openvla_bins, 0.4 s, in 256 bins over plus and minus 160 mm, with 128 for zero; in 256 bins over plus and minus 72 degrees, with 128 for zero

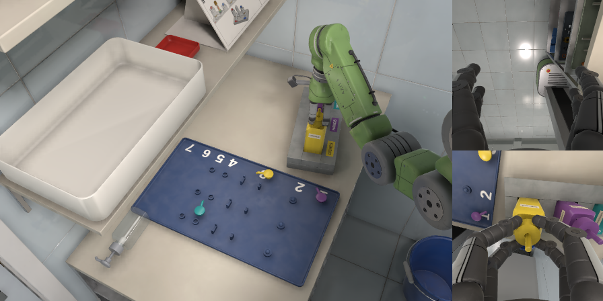R 257 -93 1169, 7 64 77, 17 -76 62, 12, tips 18 -14 146, 18 14 147, -18 15 146, -18 -14 146. L -203 456 721, 7 64 77, 51 -68 52, 126, tips 18 74 147, 18 -74 147, -18 -74 147, -18 74 147. Base. Camera 1873, -7 -64 -77

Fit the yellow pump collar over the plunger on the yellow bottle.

128 128 128 128 129 129 45 128 120 129 128 136 129 128 136 129 128 120 129 128 128 128 128 128 128 255 128 128 128 128 128 128 128 128 128 128 128 128 128 128 128
